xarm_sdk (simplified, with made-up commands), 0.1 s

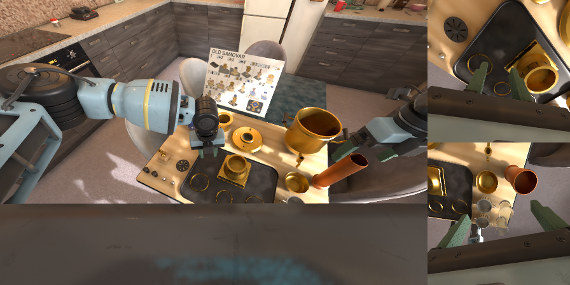R 332 -383 1053, 0 0 -100, -1 -100 0, 110. L 430 21 903, 1 0 -100, 11 -99 1, 40. Base. Head 0 54. Camera 145 0 1377, 58 0 -81, 0 -100 0
right.set_servo_cartesian([331.5, -382.9, 1053.3, 179.8, 0.0, -0.4])
right.set_gripper_position(850)
left.set_servo_cartesian([429.8, 20.9, 903.0, 179.7, -0.5, 6.5])
left.set_gripper_position(308)
base.move(0.0, 0.0, 0.0)
head.move(-0.1, 54.4)

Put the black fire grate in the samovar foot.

right.set_servo_cartesian([331.5, -383.0, 1053.6, 179.8, -0.1, -0.4])
left.set_servo_cartesian([435.8, 70.4, 884.9, 179.9, -0.4, 6.6])
left.set_gripper_position(284)
base.move(-0.2, 0.0, 0.0)
